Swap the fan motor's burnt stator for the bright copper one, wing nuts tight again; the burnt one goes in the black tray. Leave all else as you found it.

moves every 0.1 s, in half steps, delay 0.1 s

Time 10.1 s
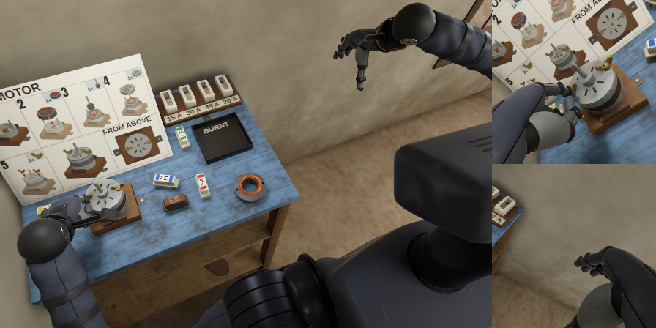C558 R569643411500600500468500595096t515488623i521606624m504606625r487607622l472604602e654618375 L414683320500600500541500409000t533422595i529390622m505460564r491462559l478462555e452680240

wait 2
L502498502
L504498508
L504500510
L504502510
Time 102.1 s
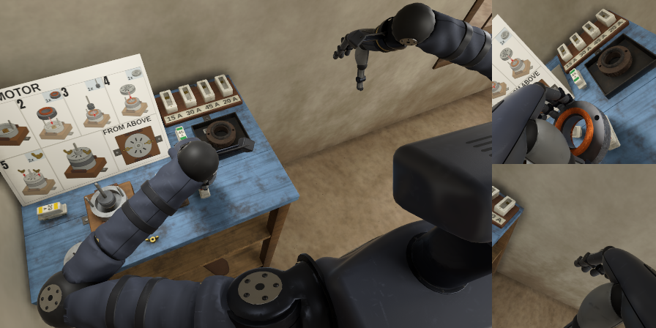C558 R569643411500600500468500595096t515488623i521606624m504606625r487607622l472604602e654618375 L474673353501600499538499408081t516499625i522403626m504403626r487406621l472406608e431650276

L398464482
L398464482500496502500
L398466482502494502500
L400468482
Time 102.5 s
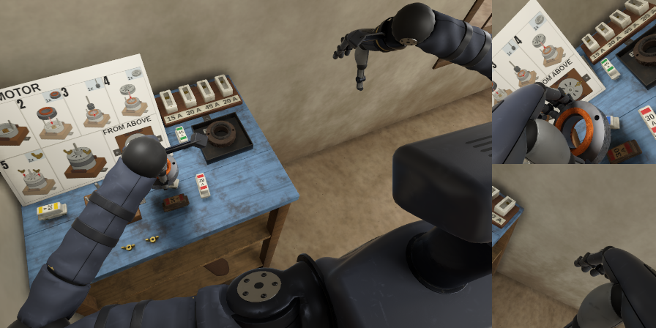C558 R569643411500600500468500595096t515488623i521606624m504606625r487607622l472604602e654618375 L451666349501600499542499409081t516499625i522403626m504403626r487406621l472406608e429638257

L398470482500496500500
L398476482500494500500
L400486482
L414510484500496502500
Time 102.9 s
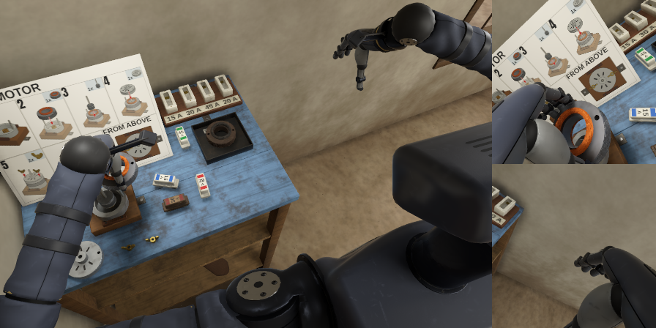C558 R569643411500600500468500595096t515488623i521606624m504606625r487607622l472604602e654618375 L429662346501600499545499411081t516499625i522403626m504403626r487406621l472406608e431629246

L434534486
L464552492
L488556496t502466498i498522501
L502546500
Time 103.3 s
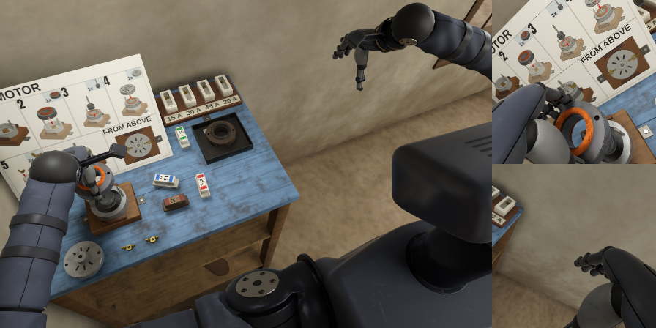C558 R569643411500600500468500595096t515488623i521606624m504606625r487607622l472604602e654618375 L417671343501600499546499411081t515499625i522403626m504403626r487406621l472406608e432625242

L504528500
L504510500
hold
hold
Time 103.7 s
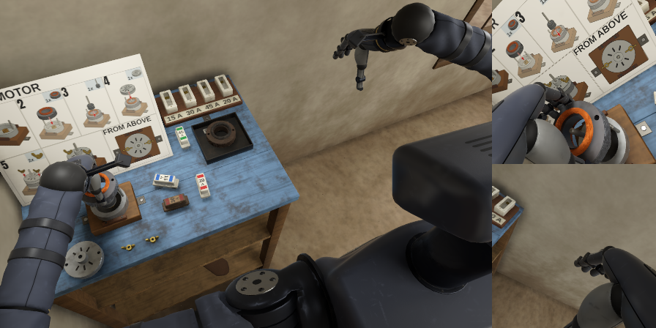C558 R569643411500600500468500595096t515488623i521606624m504606625r487607622l472604602e654618375 L417677343501600499546499411081t516499625i521403626m504403626r487406621l472406608e432625242

hold
hold
L504492498
hold
L504492498
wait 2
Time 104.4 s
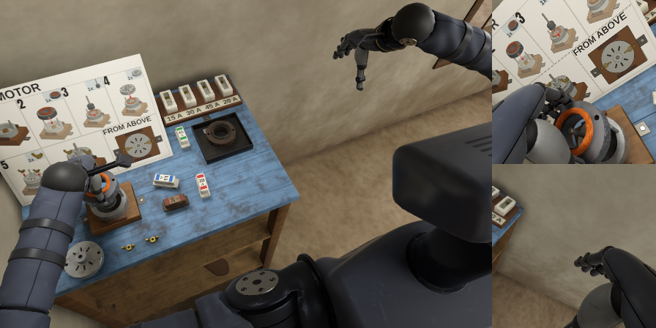C558 R569643411500600500468500595096t515488623i521606624m504606625r487607622l472604602e654618375 L418677343501600499546499411081t516499625i521403626m504403626r487406621l472406608e432625241

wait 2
L504496498498500502500
L504500498498502504500
L504504498
L502506498
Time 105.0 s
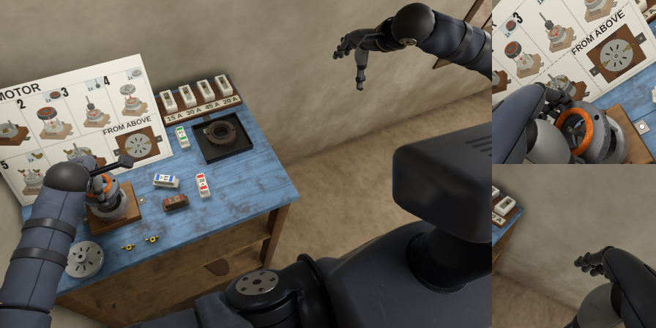C558 R569643411500600500468500595096t515488623i521606624m504606625r487607622l472604602e654618375 L418678343499600498545499411081t516499625i521403626m504403626r487406621l472406608e432625242

L502506498
L502504500
L502504500
L502506500
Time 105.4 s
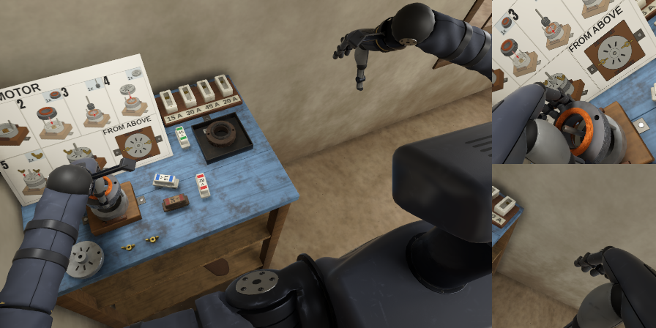C558 R569643411500600500468500595096t515488623i521606624m504606625r487607622l472604602e654618375 L418680343499600498545499411081t516499625i521403626m504403626r487406621l472406608e432625242

L502506498i498523501
L502504498
L502504498
L502504500
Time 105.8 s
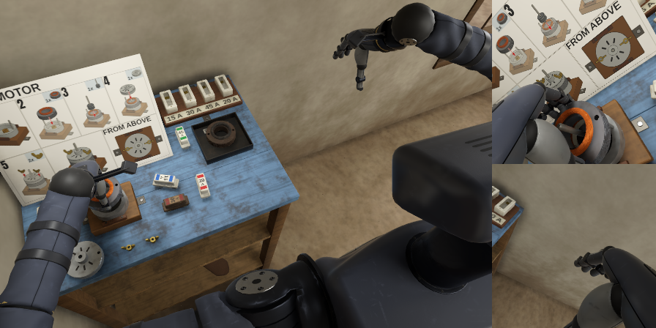C558 R569643411500600500468500595096t515488623i521606624m504606625r487607622l472604602e654618375 L418683343499600498545499411081t516499625i521403626m504403626r487406621l472406608e432626242

L502504500
L502504500
L502506498
L502506498
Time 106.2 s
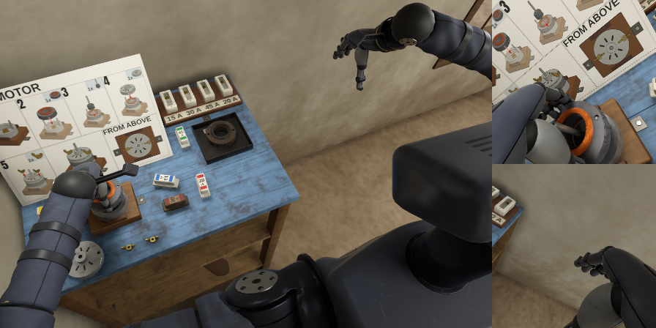C558 R569643411500600500468500595096t515488623i521606624m504606625r487607622l472604602e654618375 L418685343499600498545499411081t516499625i521403626m504403626r487406621l472406608e432626242

L500504498
L502504500
L502504500t500466498m502511500
L502504500
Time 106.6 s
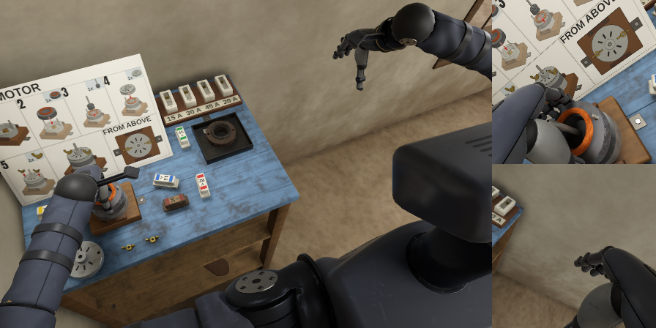C558 R569643411500600500468500595096t515488623i521606624m504606625r487607622l472604602e654618375 L418688343499600498545499411081t516499625i521403626m504403626r487406621l472406608e432626242

L500504500
L502504498
L502504498
L502504498
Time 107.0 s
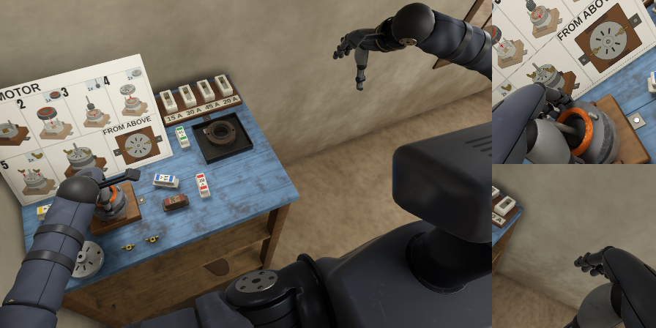C558 R569643411500600500468500595096t515488623i521606624m504606625r487607622l472604602e654618375 L418690343499600498545499411081t515499625i521403626m504403626r487406621l472406608e432627243

L502506500
L502506500
L502504500
L502502498
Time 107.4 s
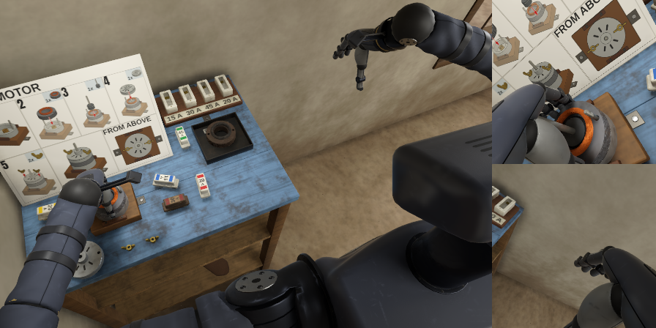C558 R569643411500600500468500595096t515488623i521606624m504606625r487607622l472604602e654618375 L418692343499600498545499411081t515499625i521403626m504403626r487406621l472406608e432627243

hold
hold
L502506498t501483501i499512502m501506500
L502504498t501500500i500501500m500501500
Lt500501500i500499500m500499500r500498500l500499499
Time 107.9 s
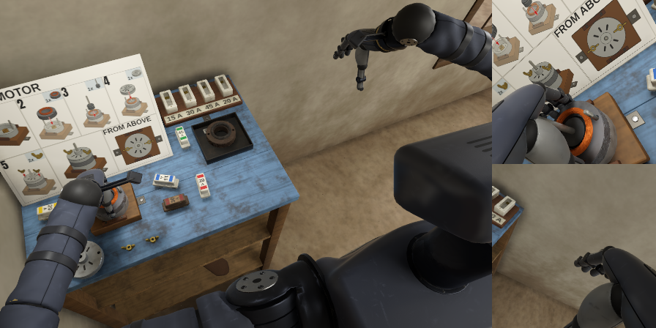C558 R569643411500600500468500595096t515488623i521606624m504606625r487607622l472604602e654618375 L418692343499600498545499411082t515500625i521402626m504403626r487406621l472406608e432628243

L502498500t500503500i500498500m500498500r500497500l500497499
L502478498t500503500i500497500m500496500r500495500l500496498
L500452498t500508499i500493498m500492500r500488500l500493497
L498422498t500510498i500493498m500492499r500488499l500492496
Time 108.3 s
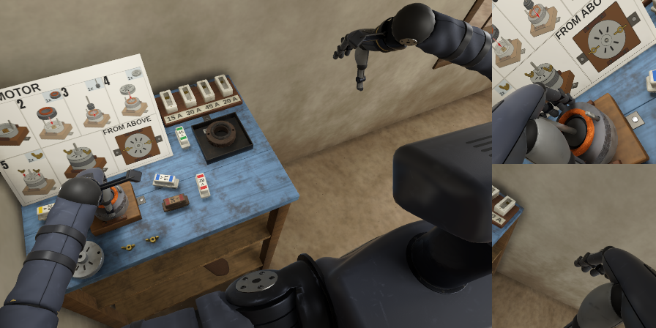C558 R569643411500600500468500595096t515488623i521606624m504606625r487607622l472604602e654618375 L418689343499600498545499411091t515504625i521398625m504399626r487402622l473405607e432627243

L498404496i500496498
L492406474t500504498m500498499l500495497
L482424446t500502499l499496498
L474458420502500498500l499496498
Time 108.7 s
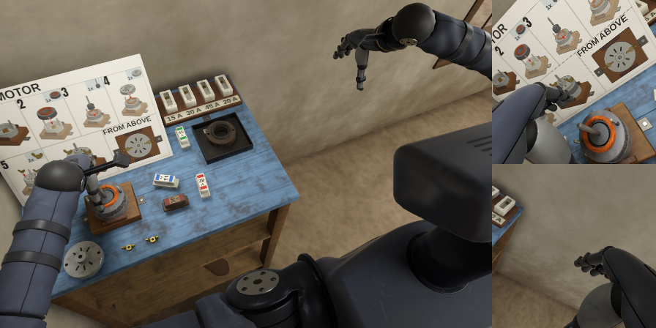C558 R569643411500600500468500595096t515488623i521606624m504606625r487607622l472604602e654618375 L417671339499600498545499411096t515513623i522393623m504392625r487391621l473398604e433622239

L470494406t500501500l499496498
L468530406502500498500
L470554416
L476572432i500499500l500499499
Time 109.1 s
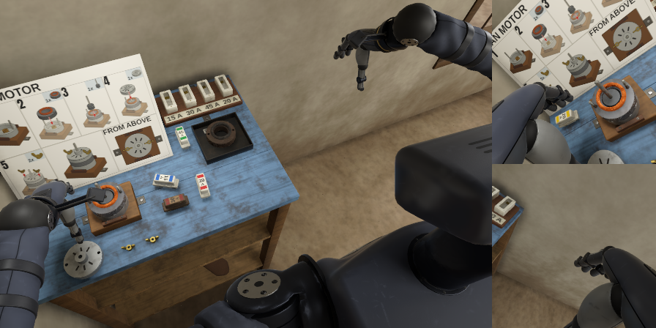C558 R569643410500600500468500595096t515488623i521606624m504606625r487607622l472604602e654618375 L411672320500600500545500411096t515514622i522393623m504392625r487391621l472395602e443606225

L482576446
L488562462500502500500
L492540476l499497498
L496520488500500500500
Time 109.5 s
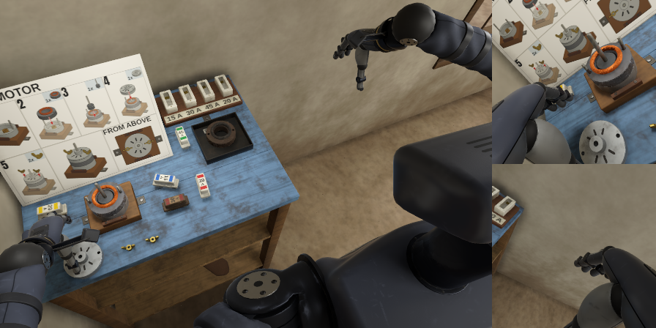C558 R569643411500600500468500595096t515488623i521606624m504606625r487607622l472604602e654618375 L407686310500600500544500410096t515514622i522392623m504392625r487391621l473397603e446604221

hold
hold
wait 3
L500502500
hold
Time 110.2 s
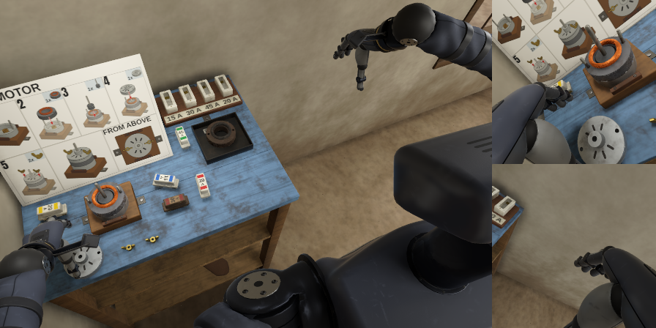C558 R569643411500600500468500595096t515488623i521606624m504606625r487607622l472604602e654618375 L407687309500600500544500410096t515514622i522392623m504392625r487391621l472396602e446605221

hold
hold
L500524502
L498552504
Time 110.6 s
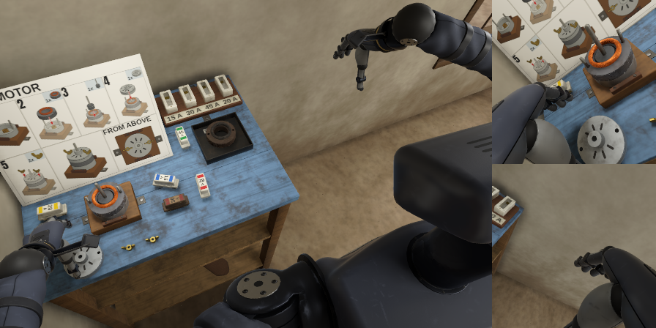C558 R569643411500600500468500595096t515488623i521606624m504606625r487607622l472604602e654618375 L407688309500600500544500410096t515514622i522392623m504392625r487391621l472396602e446605221

L498572504
L498576500
L500562500
L502542500
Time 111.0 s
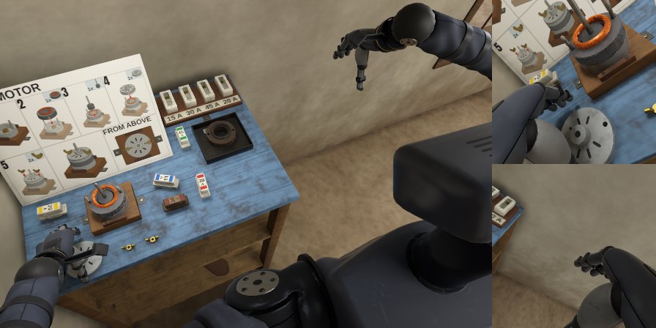C558 R569643411500600500468500595096t515488623i521606624m504606625r487607622l472604602e654618375 L407703309501600500544500410096t515514622i522392623m504392625r487391621l472396602e442609226

L500520500
hold
L500500498
hold
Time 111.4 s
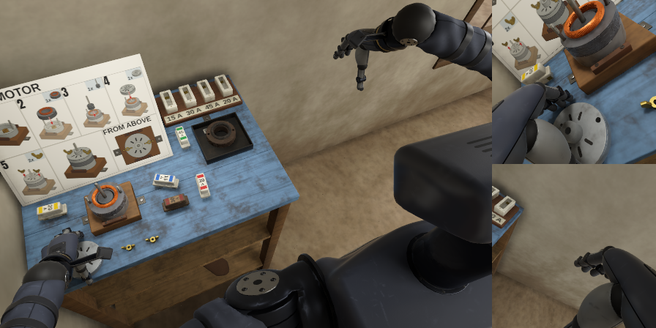C558 R569643411500600500468500595096t515488623i521606624m504606625r487607622l472604602e654618375 L407707309500600500544500410096t515514622i522392623m504392625r487391621l472396602e440611228

Lt500495502i499504502m500505501r500504501l500504503
Lt500488502i499512502m500512501r500512501l500511505
Lt500488502m500511501l500509505
Lt500487501i500509501m500512500r500512500l500502501
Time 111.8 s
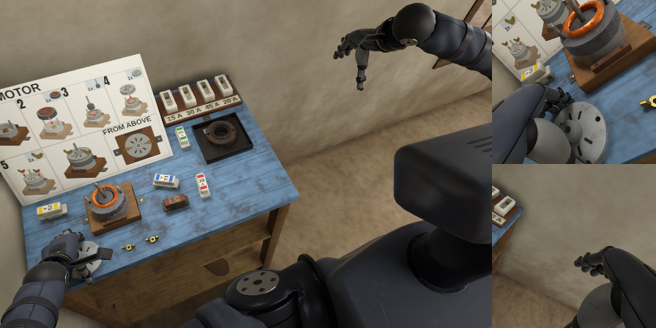C558 R569643411500600500468500595096t515488623i521606624m504606625r487607622l472604602e654618375 L407707309500600500544500410092t515508624i521401625m504400625r487400622l472404606e440611228

Lt500500501i500501501m500499500r500505500l500501501
Lt500493502i500507502m500501500
Lt500483502i500512501m500504500
Lt500474502i500515501m500506500
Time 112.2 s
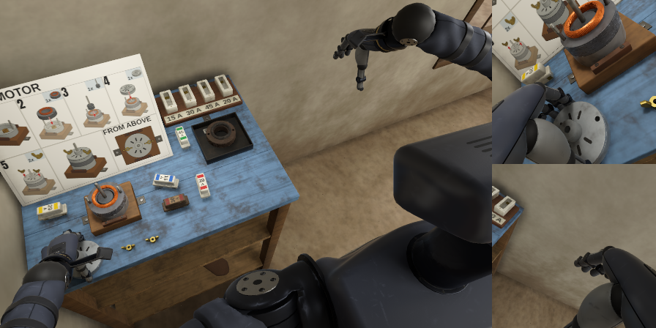C558 R569643411500600500468500595096t515488623i521606624m504606625r487607622l472604602e654618375 L407707309500600500544500410086t515505625i521403626m504403626r487407622l472406607e440611228

Lt500476502
Lt500478501i499517501m500508500r500502500l500501500
hold
hold
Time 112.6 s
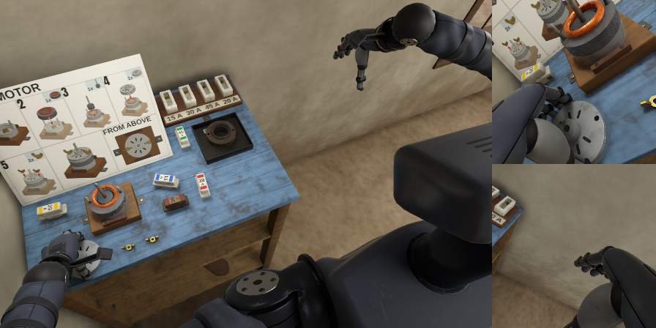C558 R569643411500600500468500595096t515488623i521606624m504606625r487607622l472604602e654618375 L407707309500600500544500410082t515501626i521404625m504403625r487408622l472407608e440611228

L500484500t501478501e504498494
L500464500e512490482
L500434502
L502410504
